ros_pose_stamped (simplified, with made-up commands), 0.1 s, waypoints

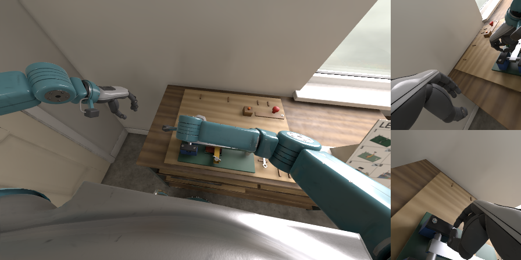R 431 54 82, 0 0 -100, 97 -24 0, 0, tips 18 35 107, 18 56 109, 6 45 62. L 411 321 199, 0 0 -100, -94 34 0, 33, tips 15 -23 124, 23 -70 126, 7 -71 126. Base. Camera 130 12 587, 53 9 -85, 17 -99 0
right_pose: {position: {x: 0.4310, y: 0.0539, z: 0.0815}, orientation: {x: -0.788, y: -0.615, z: 0.000, w: 0.002}}
right_gripper: {position: 0.0000}
right_thumb: {thumb_x: 0.0175, thumb_y: 0.0354, thumb_z: 0.1068}
right_index: {index_x: 0.0184, index_y: 0.0559, index_z: 0.1088}
right_middle: {middle_x: 0.0064, middle_y: 0.0450, middle_z: 0.0625}
left_pose: {position: {x: 0.4112, y: 0.3206, z: 0.1993}, orientation: {x: -0.575, y: 0.818, z: -0.001, w: 0.001}}
left_gripper: {position: 0.0333}
left_thumb: {thumb_x: 0.0151, thumb_y: -0.0226, thumb_z: 0.1244}
left_index: {index_x: 0.0235, index_y: -0.0704, index_z: 0.1257}
left_middle: {middle_x: 0.0067, middle_y: -0.0713, middle_z: 0.1257}
base: {forward: 0.0000, left: 0.0000, turn_left: 0.000}

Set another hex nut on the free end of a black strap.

right_pose: {position: {x: 0.4310, y: 0.0536, z: 0.0818}, orientation: {x: -0.788, y: -0.615, z: 0.000, w: 0.002}}
right_gripper: {position: 0.0032}
right_thumb: {thumb_x: 0.0175, thumb_y: 0.0329, thumb_z: 0.1068}
right_index: {index_x: 0.0184, index_y: 0.0585, index_z: 0.1088}
right_middle: {middle_x: 0.0064, middle_y: 0.0450, middle_z: 0.0624}
left_pose: {position: {x: 0.4109, y: 0.3200, z: 0.1999}, orientation: {x: -0.575, y: 0.818, z: -0.001, w: 0.001}}
left_gripper: {position: 0.0331}
left_thumb: {thumb_x: 0.0150, thumb_y: -0.0223, thumb_z: 0.1244}
left_index: {index_x: 0.0244, index_y: -0.0705, index_z: 0.1257}
left_middle: {middle_x: 0.0066, middle_y: -0.0715, middle_z: 0.1257}
base: {forward: 0.0000, left: 0.0002, turn_left: 0.000}
